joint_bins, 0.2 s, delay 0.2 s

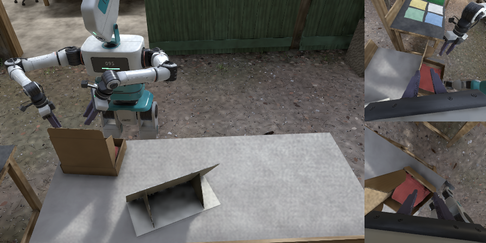R joints 94 64 -90 111 -79 84 106, 422 -247 999, 0 21 -98, -86 -50 -11, 53. L joints 107 23 -85 69 -57 78 -14, 540 -8 1185, 2 -57 -82, -90 -37 24, 34. Torso joints 400. Base. Camera 1496 523 2045, -74 -8 -66, -8 100 -2

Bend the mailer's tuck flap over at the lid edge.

119 127 124 129 121 117 152 111 119 125 134 125 128 119 106 61 128 128 128 128
